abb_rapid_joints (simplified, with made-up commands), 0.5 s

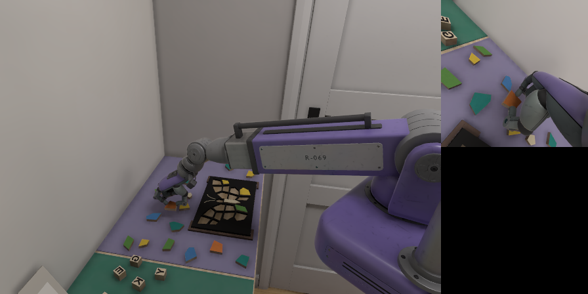R joints -23 74 48 11 -42 -25, 588 264 42, -2 -9 -100, 75 65 -7, 8, tips 17 27 104, 17 68 106, 7 32 70, -8 29 64, -17 31 57. Torso joints 701. Base. Camera -56 634 650, 66 -58 -47, -65 -76 2
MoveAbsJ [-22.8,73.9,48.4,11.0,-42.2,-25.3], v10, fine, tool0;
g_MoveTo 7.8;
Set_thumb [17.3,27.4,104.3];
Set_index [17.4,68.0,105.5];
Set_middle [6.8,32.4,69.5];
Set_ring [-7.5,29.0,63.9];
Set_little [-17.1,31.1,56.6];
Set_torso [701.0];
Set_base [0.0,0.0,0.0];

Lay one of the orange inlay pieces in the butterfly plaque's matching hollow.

MoveAbsJ [-32.1,72.4,9.5,-30.6,-47.8,43.4], v400, fine, tool0;
g_MoveTo 0.0;
Set_thumb [17.6,32.7,102.1];
Set_index [18.5,61.9,102.7];
Set_middle [6.8,32.0,70.2];
Set_ring [-7.8,29.2,62.4];
Set_little [-16.6,31.1,57.4];
